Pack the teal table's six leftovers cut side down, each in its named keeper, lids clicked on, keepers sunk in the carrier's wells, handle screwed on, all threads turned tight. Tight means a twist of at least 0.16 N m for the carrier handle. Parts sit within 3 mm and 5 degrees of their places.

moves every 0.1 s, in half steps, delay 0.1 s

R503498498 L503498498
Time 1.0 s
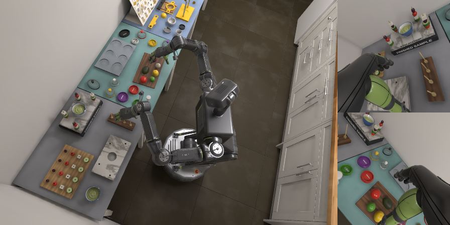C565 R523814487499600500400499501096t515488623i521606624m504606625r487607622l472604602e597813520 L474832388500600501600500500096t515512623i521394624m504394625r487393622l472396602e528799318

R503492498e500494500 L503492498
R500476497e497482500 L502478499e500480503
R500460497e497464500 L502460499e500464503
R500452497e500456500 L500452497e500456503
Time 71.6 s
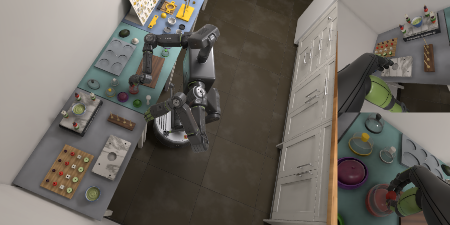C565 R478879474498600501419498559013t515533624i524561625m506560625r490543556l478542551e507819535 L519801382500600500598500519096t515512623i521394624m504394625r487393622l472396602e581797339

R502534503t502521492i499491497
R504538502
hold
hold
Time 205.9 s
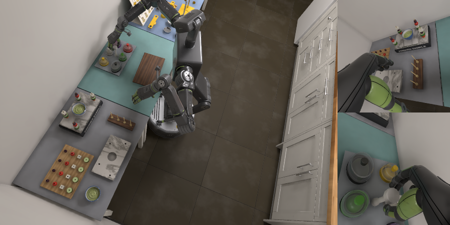C565 R436865554500600501433501426038t515520624i523573625m506573625r490541566l479539560e511797613 L500801409500600500598500519096t515512623i521394624m504394625r487393622l472396602e563797366

R500496503500430503500e486566485
R501500502501416502500e471570465
R501498502500406500500
R500498500500398500500
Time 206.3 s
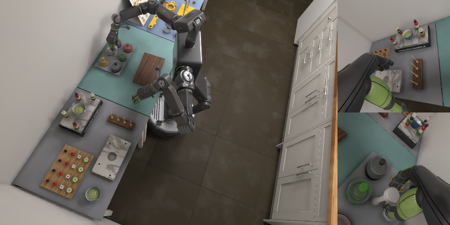C565 R436865554500600501486501401038t515520624i523573625m506573625r490541566l479539560e505810606 L500801409500600500598500519096t515512623i521394624m504394625r487393622l472396602e563797366

R502496499498416501500
R503496500500456500500
hold
hold
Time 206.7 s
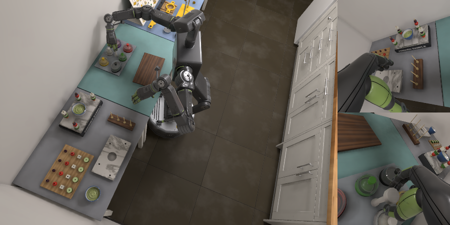C565 R436865554500600500524500403038t515520624i523573625m506573625r490541566l479539560e498811596 L499801408500600500598500519096t515512623i521394624m504394625r487393622l472396602e563797366

R504498502501500502500
R501498502
hold
R500498500t500505500i500495500m500495500
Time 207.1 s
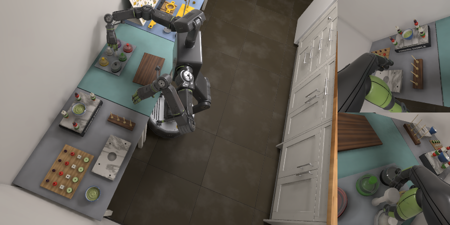C565 R436865554500600500524501403038t515520624i523573625m506573625r490541566l479539560e498811596 L500801409500600500598500519096t515512623i521394624m504394625r487393622l472396602e563797366

R502498499500502500500
R502498499498508501500t500505500i500495500m500495500
R501498502498514501500t500501500i500501500m500500499
R501498502500538500500t501511497i500495499m500495498r500500499l500500499
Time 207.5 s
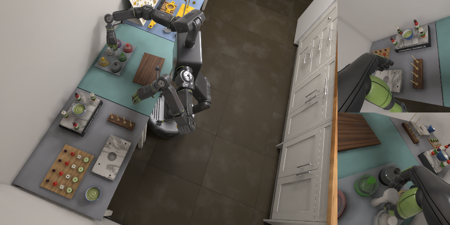C565 R436865553499600500519500402031t515524625i524569626m506570626r490541566l479539560e499811598 L500801408500600500598500519096t515512623i521394624m504394625r487393622l472396602e563797366

R502498503500576500500t502523493i499489497m499489496r500500497l501500497e548492567
R504498502500594500500t504531489i498484496m499485495
R506498501498590501500r500500497l501501497e549474558
R504498499500584500500i498484495m500485494r500500497l501501497
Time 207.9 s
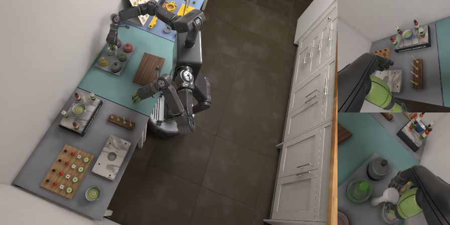C565 R436865554499600501460501408026t514527624i524569625m506568625r490541563l479539557e509808611 L500801409500600500598500519096t515512623i521394624m504394625r487393622l472396602e564797366

R504498499499578498500
R504500499499570498500t505529489r500500497l500500498
R504500499500564500500r500500497l500500498e505470506
R506500498500564500500
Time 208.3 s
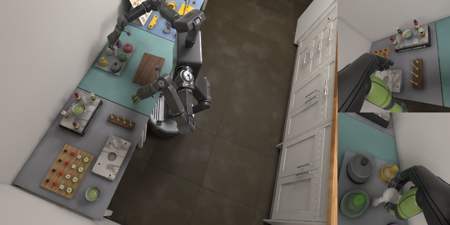C565 R436865554500600500419500442026t513527624i525568625m506568625r490541560l479540554e513802615 L499801409500600500598500519096t515512623i521394624m504394625r487393622l472396602e564797366

R506500498502568499500t506529489r500501497l500501498
R505500496502570499500e485494486
R503500498502576499500
R503502498502592499500
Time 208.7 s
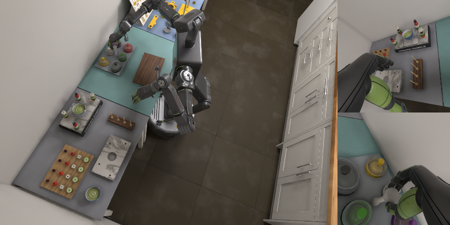C565 R436865554499600500400499491026t514527624i525569625m506568625r490541557l479541552e511800613 L500801409500600500598500519096t515512623i521394624m504394625r487393622l472396602e563797366

R503502498503606498500t507529489i497483495r500501499l500501499e446506445
R502502499503610498500
R500502500503610498500
R501500502503612498500e444512417
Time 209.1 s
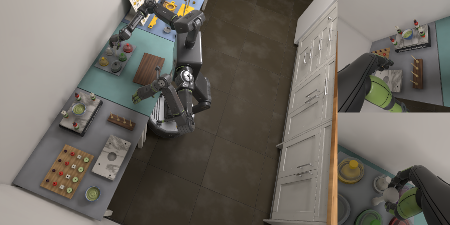C565 R436865553499600499423500564026t515527624i524568625m506568624r490542556l478542551e500803600 L500801409500600500598500519096t515512623i521394624m504394625r487393622l472396602e563798366

R501500502503612498500
R501502502503612498500e457520410
R501502502502612499500e461498409 Le500500500
R502502503502612499500e467472410
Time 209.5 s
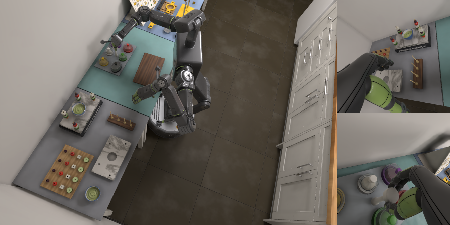C565 R436865553499600499495501600026t515526624i524568625m506567624r490542556l478542551e491804582 L500801408500600500598500519096t515512623i521394624m504394625r487393622l472396602e564797366

R502500503502594499500e475474421 Le497504500
R502500503502552499500
R502500503502518499500
R502498503500500500500t511530489i497485495m499485495r499501499 L504496505
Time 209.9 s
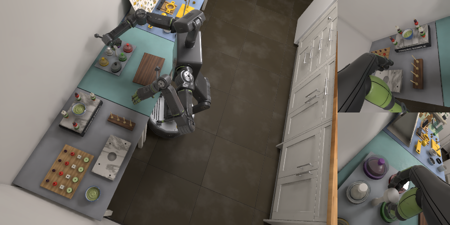C565 R436865553499600500537500593026t511526624i525567625m507568625r490542556l478542551e487801572 L499801408500600500598500519096t515512623i521394624m504394625r487393622l472396602e563797366

hold
hold
hold
hold
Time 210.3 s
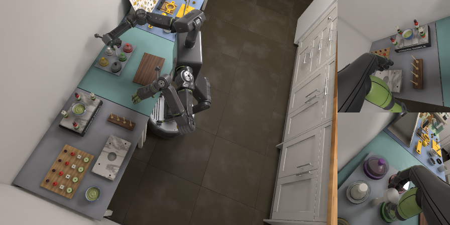C565 R436865553499600500535500594026t512526624i525567625m506568625r490543556l478542551e488801572 L500802408500600500598500519096t515512623i521394624m504394625r487393622l472396602e563797366

R502498503500502500500t512531488
R502498503500506500500t513535485i496482494m499483493
R502498503500508500500t513537485i496481494
R502498503500510500500t513537484m499483493e497496490
R502498503500512500500e500492490
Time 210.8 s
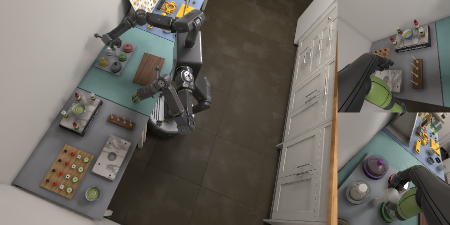C565 R436865553499600500538500592026t513526624i524567625m506567625r490543556l478542551e487800571 L500802408500600500598500519096t515512623i521394624m504394625r487393622l472396602e563797366

R502498503500512500500
hold
hold
hold
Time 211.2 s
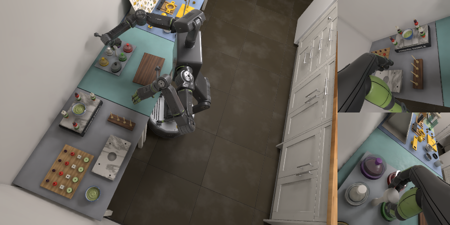C565 R436865553499600500543500590026t513526624i523567625m505567625r490543556l478542551e487800570 L500802408500600500598500519096t515512623i521394624m504394625r487393622l472396602e563797366

Rt507520494i498490497m500491497
R502498503500500500500t499500500i500499500m500499500
Rt500498500i500502500m500502500
Rt500497500i500505500m500504500
Rt502490500i500511500m500511500r500499502l500499501
R503496500t503485499i500514500m500515500r501497503l501497503
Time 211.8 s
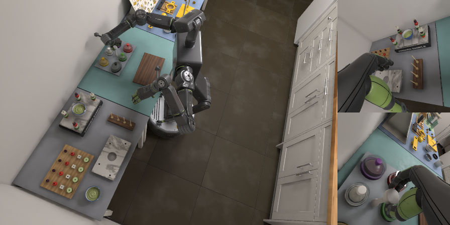C565 R436865553499600500543500590033t512522624i523571625m505570625r490543556l478542551e487800571 L500801409500600500598500519096t515512623i521394624m504394625r487393622l472396602e563797366

R503476500500498500500t503488500i500510500m501510500r500498506l500499504e500474497 Le498500501
R503454500500494500500t501495500r500499504l500499503e502452499
R509436498498484501500i500501500r500500503l500501504e507432510
R518432497499472498500t500502500r500500502l501499504e512432519 L504498502
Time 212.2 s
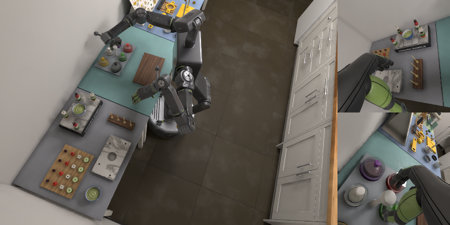C565 R436859553499600501540500592057t515510624i524582625m506582625r490541561l478540555e488791572 L499801408500600500598500519096t515512623i521394624m504394625r487393622l472396602e564797366

R536442491499466498500r500500502l501499504e517444532
R548458484499468498500r500500502e519448528
R550476483499474498500r500500502e516454518
R540488487500480497500r500500502e513468510
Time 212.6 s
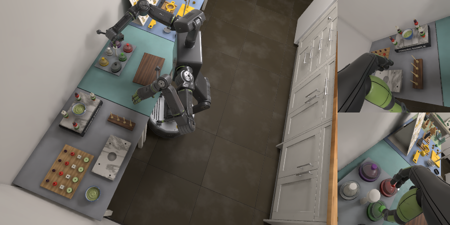C565 R444848550499600500517500599056t515511624i524582625m506582625r490540564l479539559e492779577 L500802409500600500598500519096t515512623i521394624m504394625r487393622l472396602e563797366

R522496493499488498500r500500502
hold
R501498502
hold
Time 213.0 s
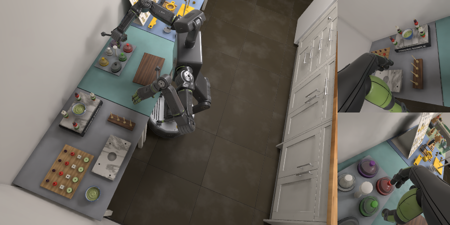C565 R448847548500600500510500600056t515511624i524582625m506582625r490540566l479539559e493777578 L500802408500600500598500519096t515512623i521394624m504394625r487393622l472396602e563797366

hold
hold
R504498502
R504498502
hold
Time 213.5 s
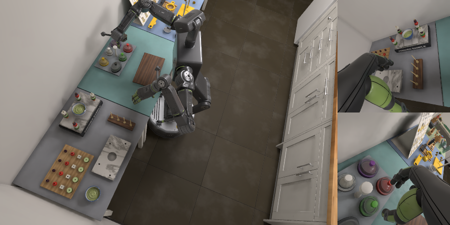C565 R448847548500600500510500600056t515511624i524582625m506582625r490540566l479539559e493777578 L500802408500600500598500519096t515512623i521394624m504394625r487393622l472396602e563797366

hold
hold
hold
hold
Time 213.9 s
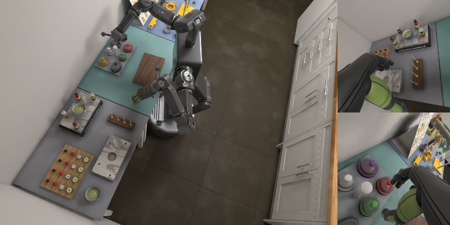C565 R448847549500600500510500600056t515511624i524582625m506582625r490540566l479539559e493777578 L500802408500600500598500519096t515512623i521394624m504394625r487393622l472396602e563797366

hold
hold
hold
hold
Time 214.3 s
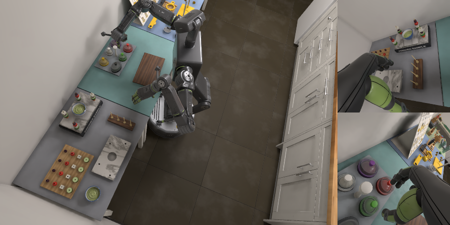C565 R448847549500600500510500600056t515511624i524582625m506582625r490540566l479539559e493777578 L500802408500600500598500519096t515512623i521394624m504394625r487393622l472396602e563797366

done
